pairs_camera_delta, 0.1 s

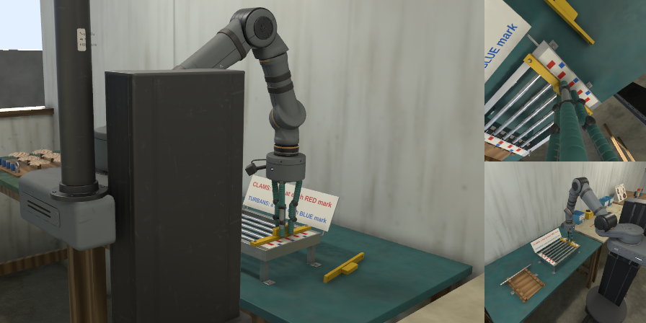R 108 176 1477, -2 98 21, 68 17 -71, 22. Base. Camera 580, 2 -98 -20

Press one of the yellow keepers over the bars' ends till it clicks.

position x=+1 y=-3 z=+0 rotation rx=+0.1 ry=+0.0 rz=-0.1 grip=-9
